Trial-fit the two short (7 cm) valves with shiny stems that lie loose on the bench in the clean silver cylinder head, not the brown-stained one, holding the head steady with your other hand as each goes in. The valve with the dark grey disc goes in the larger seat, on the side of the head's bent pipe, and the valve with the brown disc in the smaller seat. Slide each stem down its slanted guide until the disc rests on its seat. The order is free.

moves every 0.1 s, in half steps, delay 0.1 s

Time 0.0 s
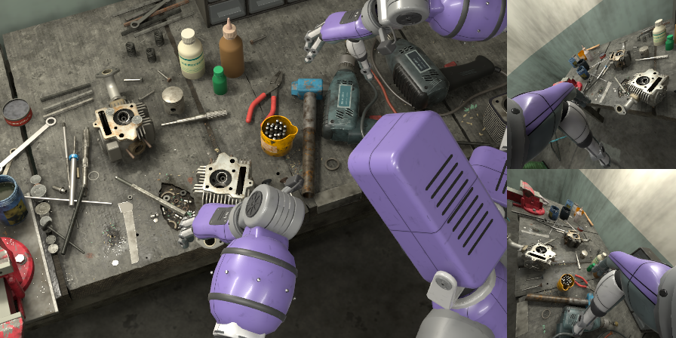C556 R525798504500600499409500542096t515488623i521606624m504606625r487607622e619774499 L474812419500600500591500458096t515512623i521394624m504394625r487393622e482786337

hold
Rm500498500
Ri498500500m500481499r500489501
Ri496500500m500456485r500458494
Ri495500500m502444462r502436467
Rm502458456r503448447
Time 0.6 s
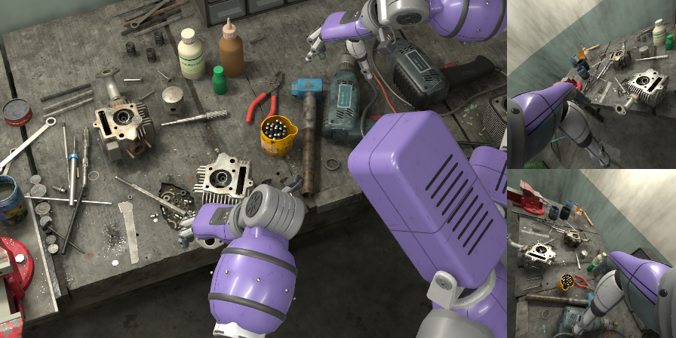C556 R525798504500600499409500542087t515488623i518605624m504574618r487579621e619774499 L474812419500600500591500458096t515512623i521394624m504394625r487393622e482786338

Ri498500500m502481468r502476456
Rr501496478
Rm500498493r500499493
Rm500500495r500500495
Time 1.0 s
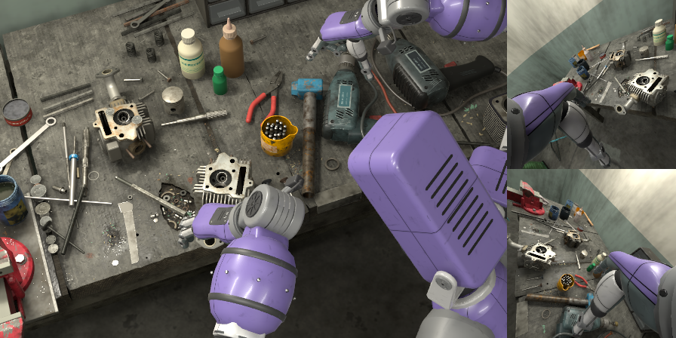C556 R525798504500600499409500542072t515488623i516605624m506544579r490540571e619774499 L474812419500600500591500458096t515512623i521394624m504394625r487393622e482786337

R501500502
R507502510498500501500
R518506524494502505500
R529514539489502506500e526544515
